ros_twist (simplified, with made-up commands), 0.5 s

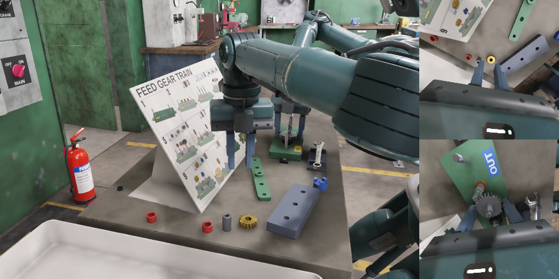R 315 -136 900, 0 0 -100, -99 16 0, 58. L 379 260 988, 0 0 -100, -94 -35 0, 22. Base. Camera 260 812 1274, 29 -88 -39, -95 -30 -2

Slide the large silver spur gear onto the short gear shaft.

right_twist: {linear: {x: -0.001, y: 0.001, z: 0.003}, angular: {x: 0.00, y: 0.00, z: 0.00}}
right_gripper: {position: 0.068}
left_twist: {linear: {x: 0.005, y: 0.007, z: -0.008}, angular: {x: 0.00, y: 0.00, z: 0.16}}
left_gripper: {position: 0.031}
cmd_vel: {linear: {x: 0.000, y: 0.000}, angular: {z: 0.000}}
